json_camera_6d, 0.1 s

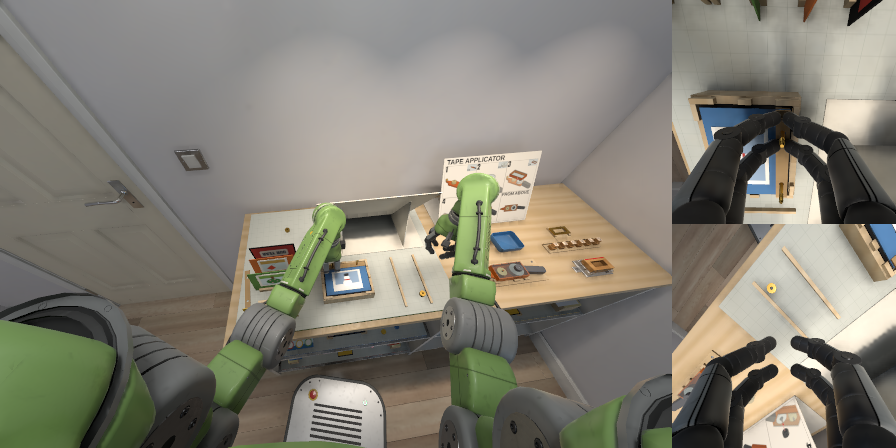R 332 82 720, 0 64 77, -82 -44 36, 15, tips 18 -16 147, 18 15 146, -18 15 146, -18 -15 146. L -18 146 800, 1 63 77, -13 -77 63, 0, tips 19 5 147, 18 -11 147, -18 -11 147, -18 8 147. Base. Head 7 51. Camera 784, 0 -63 -77
{"right": {"position": [0.332, 0.082, 0.720], "rotation": [-0.571, 0.633, -0.523, -0.821, -0.443, 0.361], "gripper": 0.015, "thumb": [0.018, -0.016, 0.147], "index": [0.018, 0.015, 0.146], "middle": [-0.018, 0.015, 0.146], "ring": [-0.018, -0.015, 0.146]}, "left": {"position": [-0.018, 0.146, 0.800], "rotation": [-0.992, 0.103, -0.077, -0.128, -0.767, 0.629], "gripper": 0.000, "thumb": [0.019, 0.005, 0.147], "index": [0.018, -0.011, 0.147], "middle": [-0.018, -0.011, 0.147], "ring": [-0.018, 0.008, 0.147]}, "base": [0.000, 0.000, 0.000], "head": [0.125, 0.882]}

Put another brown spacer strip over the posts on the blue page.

{"right": {"position": [0.332, 0.082, 0.720], "rotation": [-0.571, 0.633, -0.523, -0.821, -0.442, 0.362], "gripper": 0.016, "thumb": [0.018, -0.016, 0.146], "index": [0.018, 0.016, 0.146], "middle": [-0.018, 0.016, 0.146], "ring": [-0.018, -0.016, 0.146]}, "left": {"position": [-0.018, 0.145, 0.799], "rotation": [-0.992, 0.102, -0.077, -0.128, -0.767, 0.629], "gripper": 0.000, "thumb": [0.019, 0.008, 0.146], "index": [0.018, -0.009, 0.145], "middle": [-0.018, -0.009, 0.145], "ring": [-0.018, 0.008, 0.145]}, "base": [0.000, 0.000, 0.000], "head": [0.125, 0.882]}
